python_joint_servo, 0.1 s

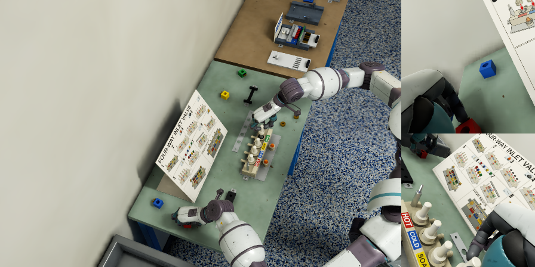R joints 58 53 -41 119 56 -67 14, 657 -184 106, 7 1 -100, 80 60 7, 1, tips 24 42 133, 27 72 135, 9 55 79. L joints 70 54 -62 99 24 -66 69, 808 347 18, 17 5 -98, -93 -32 -17, 17, tips 24 -32 134, 26 -83 135, 8 -56 79. Torso joints 503. Base. Camera 334 975 1772, 28 -50 -82, -91 -40 -7
right.servo_j([1.019, 0.927, -0.718, 2.085, 0.969, -1.170, 0.238])
right.gripper.move(0.001)
right.move_thumb(0.024, 0.042, 0.133)
right.move_index(0.027, 0.072, 0.135)
right.move_middle(0.009, 0.055, 0.079)
left.servo_j([1.221, 0.936, -1.085, 1.729, 0.415, -1.156, 1.210])
left.gripper.move(0.017)
left.move_thumb(0.024, -0.032, 0.134)
left.move_index(0.026, -0.083, 0.135)
left.move_middle(0.008, -0.056, 0.079)
torso.move(0.503)
base.move(0.000, 0.000, 0.000)

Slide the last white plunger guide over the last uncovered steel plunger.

right.servo_j([1.013, 0.925, -0.720, 2.083, 0.963, -1.165, 0.238])
right.gripper.move(0.000)
right.move_thumb(0.025, 0.046, 0.131)
right.move_index(0.028, 0.068, 0.133)
left.servo_j([1.221, 0.935, -1.086, 1.728, 0.416, -1.155, 1.209])
left.gripper.move(0.002)
left.move_thumb(0.024, -0.037, 0.131)
left.move_index(0.027, -0.076, 0.133)
left.move_middle(0.009, -0.055, 0.080)
